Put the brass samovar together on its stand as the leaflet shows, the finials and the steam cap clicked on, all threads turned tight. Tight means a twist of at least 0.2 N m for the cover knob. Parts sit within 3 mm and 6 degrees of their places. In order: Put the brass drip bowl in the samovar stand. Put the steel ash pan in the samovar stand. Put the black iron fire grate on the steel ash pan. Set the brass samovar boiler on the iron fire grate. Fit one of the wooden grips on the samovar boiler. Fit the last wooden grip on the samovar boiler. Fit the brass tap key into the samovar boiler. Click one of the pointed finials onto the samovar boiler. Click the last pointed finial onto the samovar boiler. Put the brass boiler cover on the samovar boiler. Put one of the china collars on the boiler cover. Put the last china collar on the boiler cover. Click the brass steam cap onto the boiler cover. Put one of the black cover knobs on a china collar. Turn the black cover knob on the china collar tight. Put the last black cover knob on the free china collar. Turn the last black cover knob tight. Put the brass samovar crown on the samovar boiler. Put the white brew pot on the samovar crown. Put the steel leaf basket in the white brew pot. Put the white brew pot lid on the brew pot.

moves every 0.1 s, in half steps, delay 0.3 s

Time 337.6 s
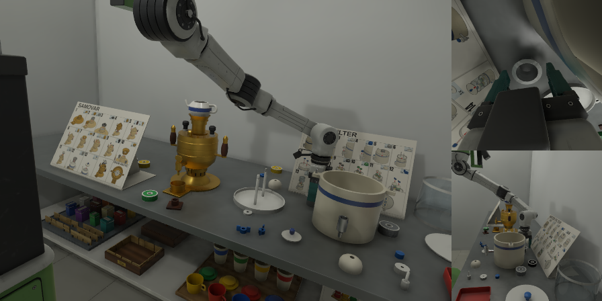C516 R592607490500600499453500412076e517515488

R500498500500500500460
hold
R500498500500500500460
R500500500500500500460
R500500500500500500490
R499500498500500500490
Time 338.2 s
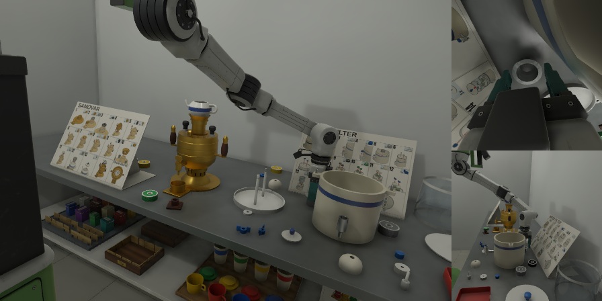C516 R593607490500600499453500412064e517515488

R499500498500500500490
hold
hold
hold
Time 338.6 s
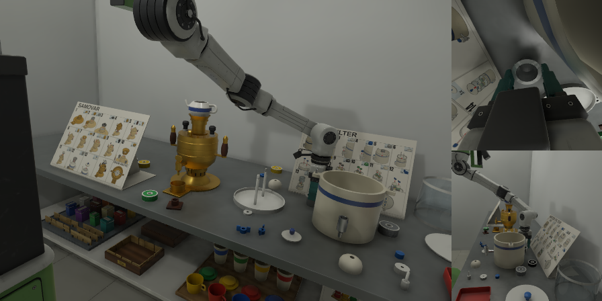C516 R593607490500600499453500412057e517515488

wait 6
R500482500
R497460499e492476523
R485438506e474464540
R470426509e459460550
R446420518
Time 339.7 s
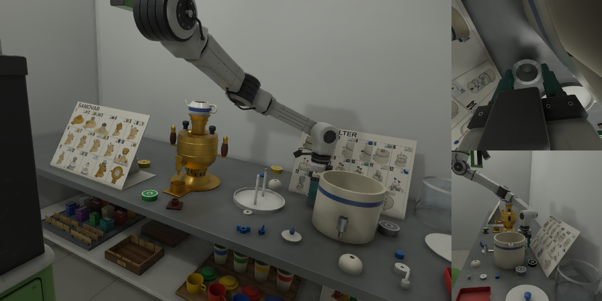C516 R592605490500600500453500412057e517515489

R430422522
R419422524
R419424524
R419424524e417454542
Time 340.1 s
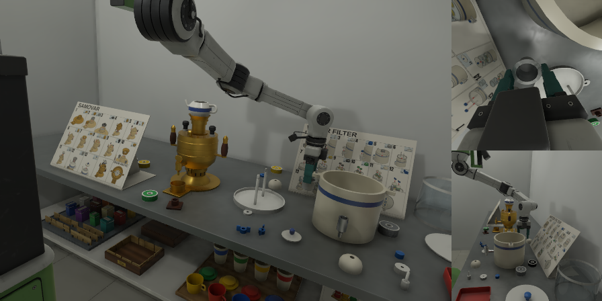C516 R584590493501600500453500412057e508507499

R419424524e419450537
R418422525
R418424525
R419424524
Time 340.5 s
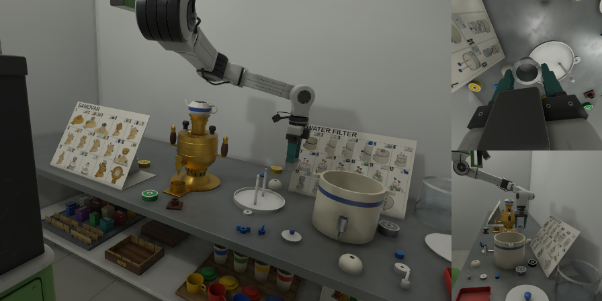C516 R567573498501600500453500412057e489498510

R421424526e417452514
R421422526
R419422524
R419424524
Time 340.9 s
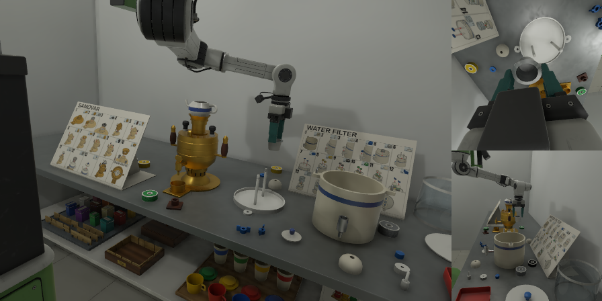C516 R550558503500600500453500412057e471489515

R419424524e418470491
R421424526e417502485
R421424526e423532480
R419426524501498502500e432530479
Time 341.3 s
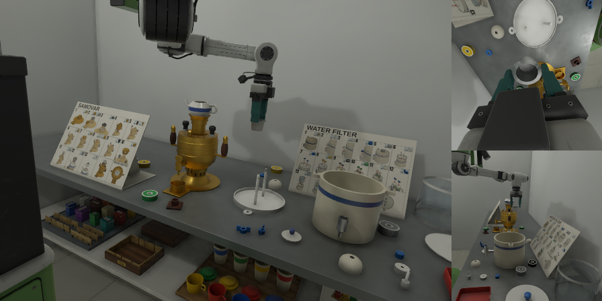C516 R533541508500600500453500412057e453480516

R418428525e436514478
R413436529e434506475
R407450530e430514468
R400466531
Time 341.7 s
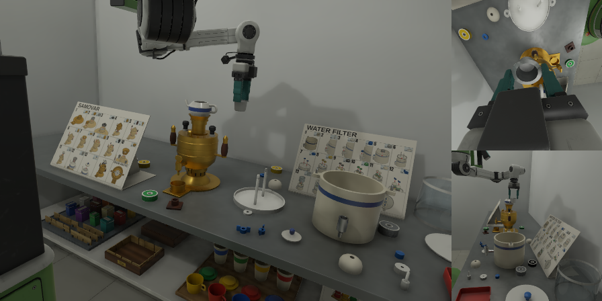C516 R513524514500600500453500412057e433483511

R398478532
R406490529
R421498523
R450512515
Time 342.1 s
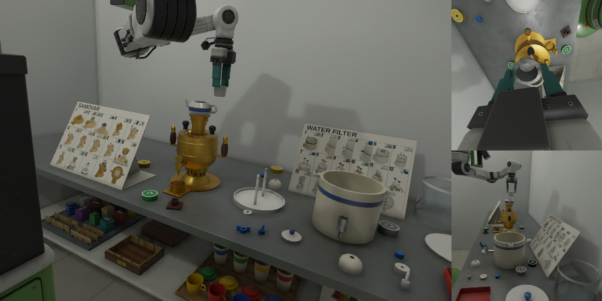C516 R495516520500600500453500412057e421484505

R476524507e476498483
R492520503e487492492
Re496494498
hold
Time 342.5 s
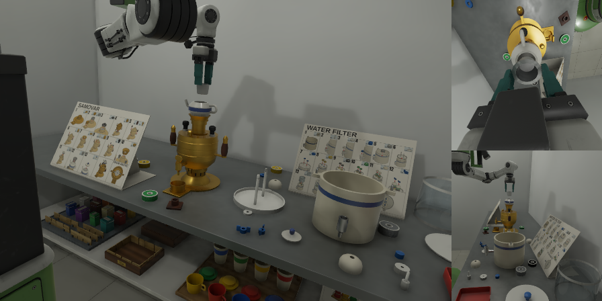C516 R481517524500600500453500412057e409486497

R502500499
R502502499
R499510503e496496498
R498518504e495496496
R498520504499500498500e494500495
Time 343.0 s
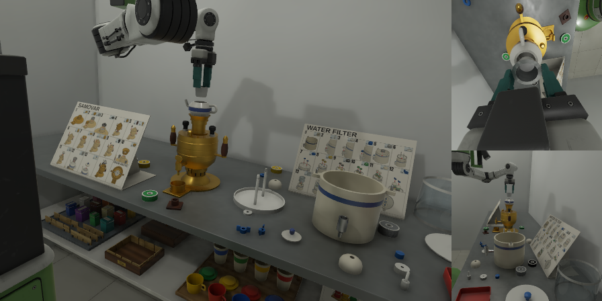C516 R480519524500600500453500411057e407485496

R499516503
R500516500
R499516498
R499520498e498504497
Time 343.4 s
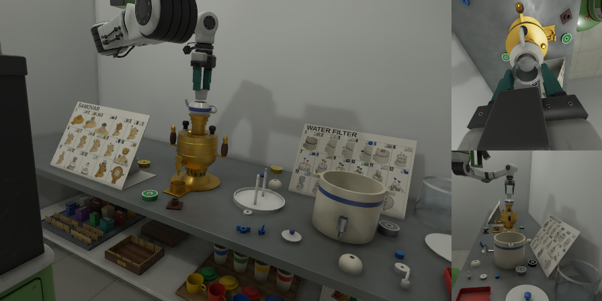C516 R480522525500600500453500412057e406485495

R500524500e495500496
R502528499e496492498
R502528499e496492498
R500520500e495500496
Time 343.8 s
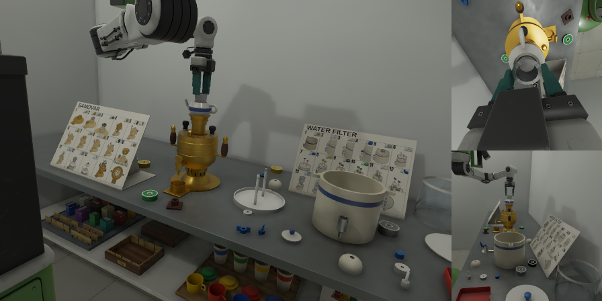C516 R480526525501600500453500412057e406486494

R500512500
R500506500
hold
hold
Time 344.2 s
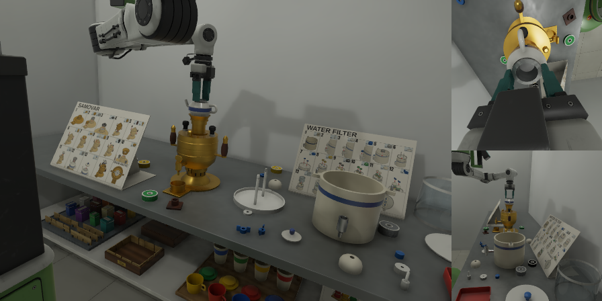C516 R480532525500600500453500412057e405486494

hold
R499500498500500500511
hold
hold
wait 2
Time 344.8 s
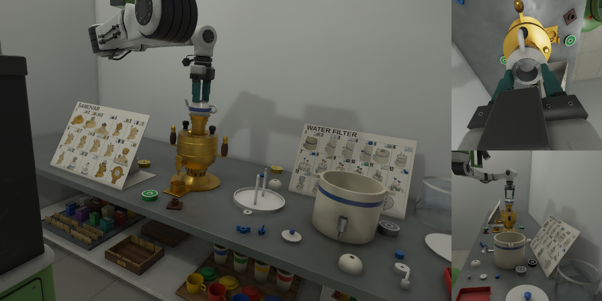C516 R480533525501600500453500412057e405486493

hold
hold
R500498500
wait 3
R503482498500500500466
R507466493e507494507
R522464472e516498513
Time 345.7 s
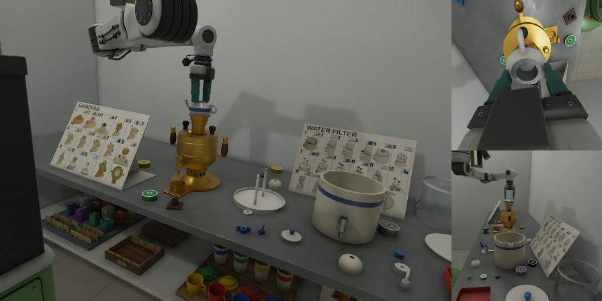C516 R480533525501600500453500412068e405486493

R539472451
R557484434
R569498423
R577512422e562494540
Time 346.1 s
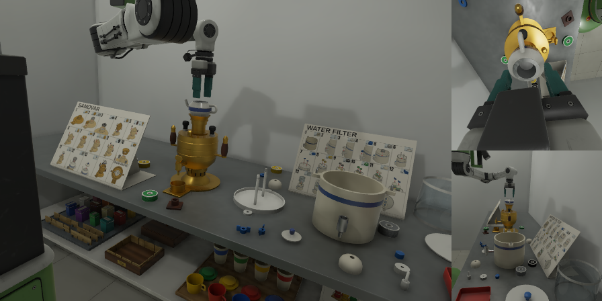C516 R482527522501600500453500412066e406485495

R582524429e568492543
R588532437e580492545
R589538443e593492543
R588538441e599498538
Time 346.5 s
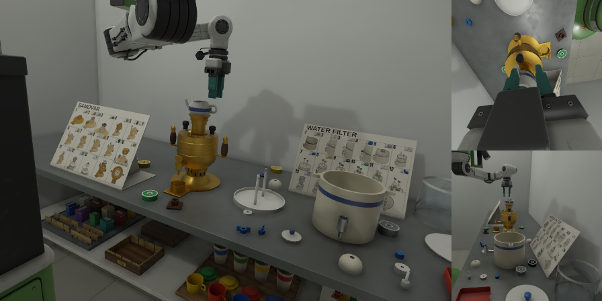C516 R496527507500600500453500412034e416485502

R583540438500500500500e602510532
R580540433e606520524
R576540428e602528517
R572538421e606528509
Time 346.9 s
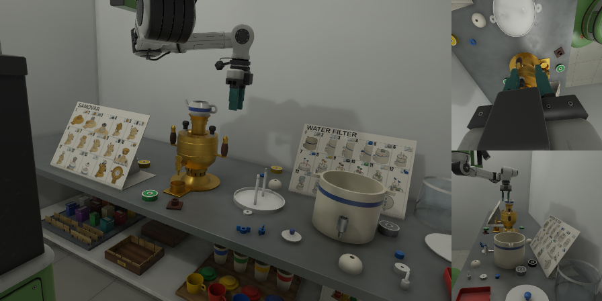C516 R515534495500600500453500412034e435484511

R568538419
R560540415
R555540411
R550538407
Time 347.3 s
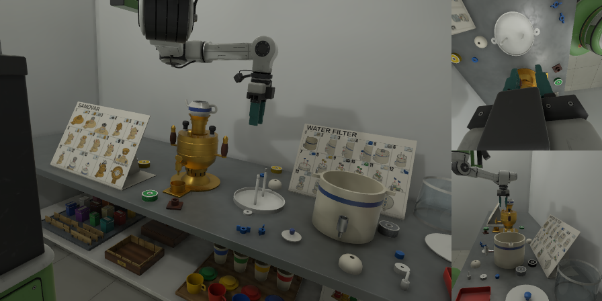C516 R531543479500600500453500412034e457489515

R544540406
R538546408
R535552413e581538463
R536564422e574538459
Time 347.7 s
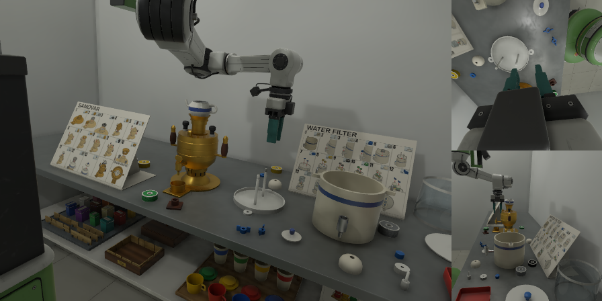C516 R544552460500600500453500411034e480496512

R540572431
R541574443
R534574454
R522586475e509556464
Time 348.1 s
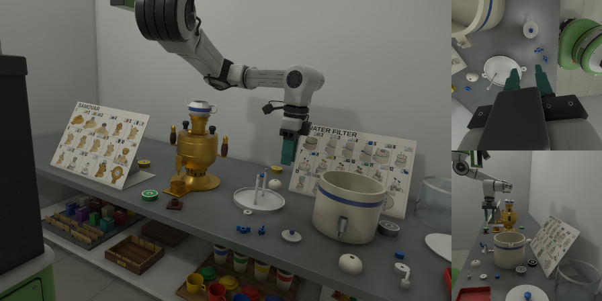C516 R552563442500600500453500412034e498505505

R509598492
R502602499
R498600501
R498580501
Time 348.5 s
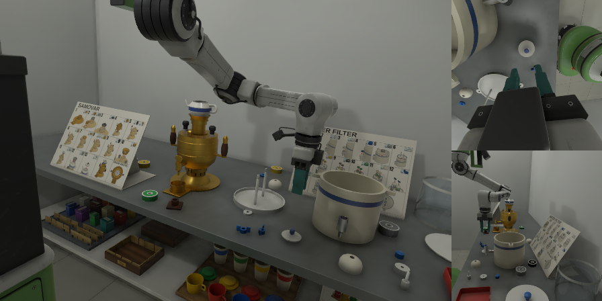C516 R559583432499600500453500412034e505519494

R498554501
R500528500
hold
hold
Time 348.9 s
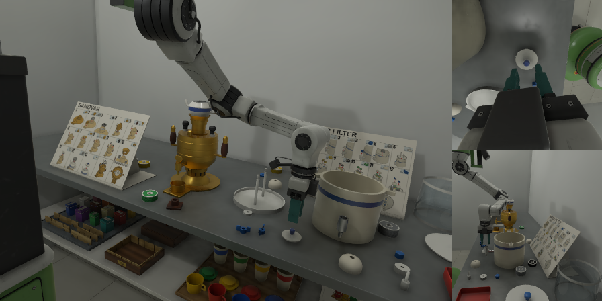C516 R559602432500600500453500412034e502526490

hold
hold
R500516500
R499534498e502508492
R499534498
